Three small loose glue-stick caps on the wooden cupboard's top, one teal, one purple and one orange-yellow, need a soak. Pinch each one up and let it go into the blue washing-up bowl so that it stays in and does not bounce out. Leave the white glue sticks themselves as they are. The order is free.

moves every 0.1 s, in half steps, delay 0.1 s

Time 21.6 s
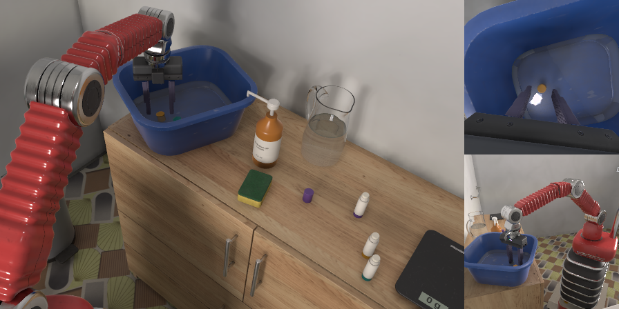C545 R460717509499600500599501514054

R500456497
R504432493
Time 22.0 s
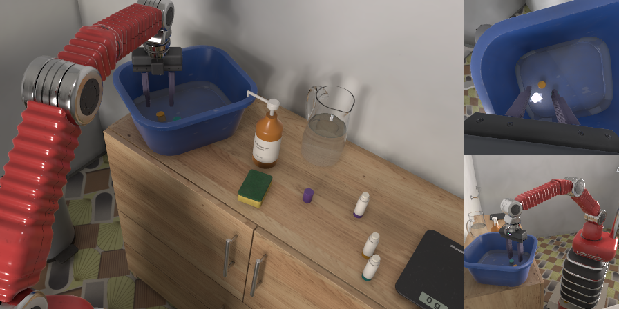C545 R460705507499600500599501514054

R532414450
R546426436
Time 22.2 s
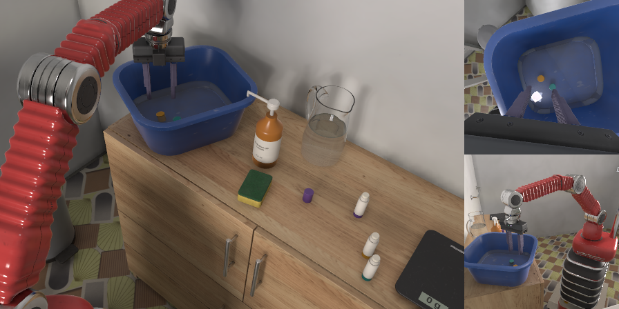C545 R463698504499600500599501514054

R558442427499500499500
R565456423
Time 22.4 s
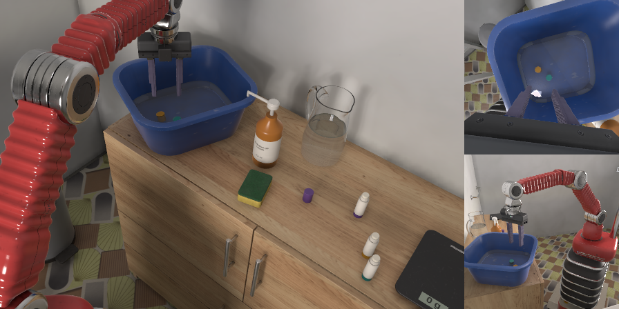C545 R470690495499600501599500514054

R572466422
R576476423
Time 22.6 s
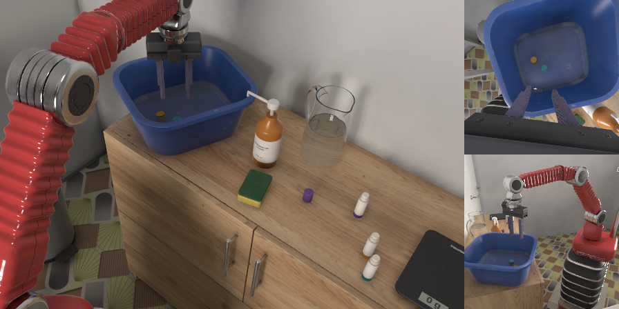C545 R477686487500600501599500514054

R580484425
R583490428
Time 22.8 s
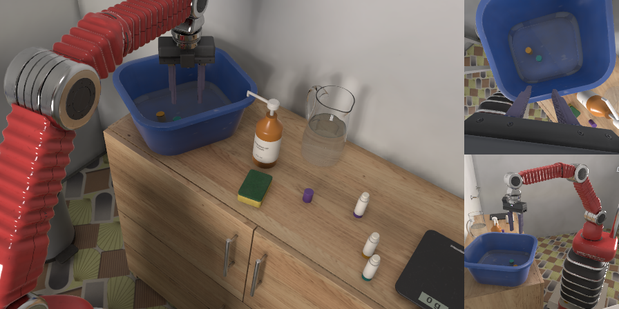C545 R485685479499600501599501514054

R586494430499500499500
R587498432
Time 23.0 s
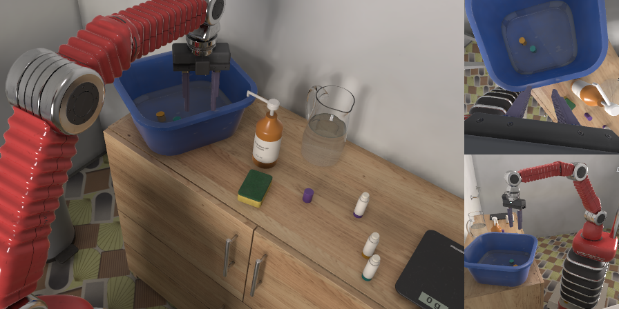C545 R495684472499600500599501514054

R590502435
R594506439
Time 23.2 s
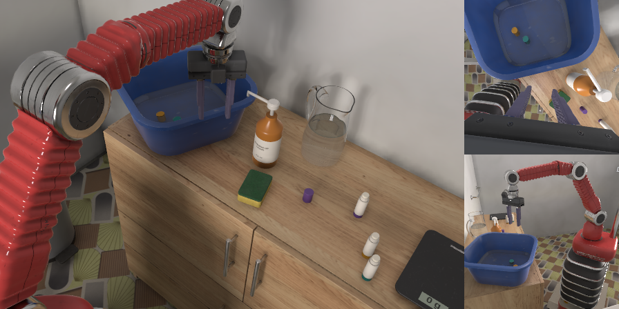C545 R504685465499600500599501514054

R596510443
R596516446
